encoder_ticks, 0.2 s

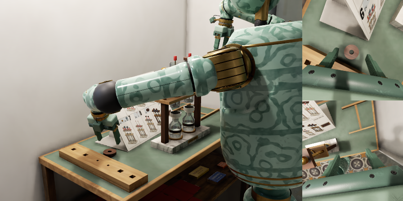R joints 130 76 -96 105 145 -129 77, 443 -423 379, 18 0 -98, -1 -100 0, 71. L joints 81 38 -89 73 113 -72 -23, 590 196 75, 10 -33 -94, -96 -26 -1, 76. Torso joints 300. Base. Camera -297 960 564, 63 -73 -27, -76 -65 -2
3529,2912,958,3242,3703,578,2920,71,2974,2478,1035,2884,3332,1234,1784,76,300,0,0,2048

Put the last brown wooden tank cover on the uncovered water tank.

3529,2912,958,3242,3703,579,2920,71,2966,2475,1038,2877,3327,1242,1770,76,300,0,0,2048
